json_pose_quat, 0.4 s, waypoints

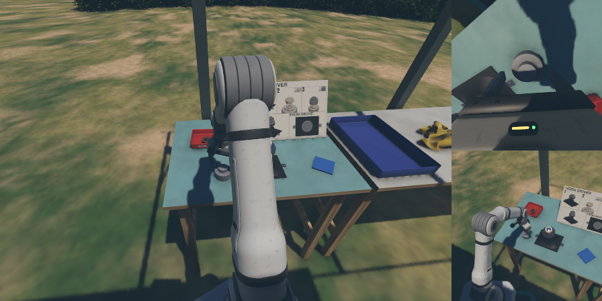R 546 -176 66, -1 -1 -100, 74 67 -1, 90. Camera -2 110 668, 67 -37 -65, -48 -88 0
{"arm": {"position": [0.546, -0.176, 0.066], "rotation": [0.000, -0.406, -0.914, 0.005], "gripper": 0.090}}

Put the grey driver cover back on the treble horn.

{"arm": {"position": [0.547, -0.177, 0.020]}}
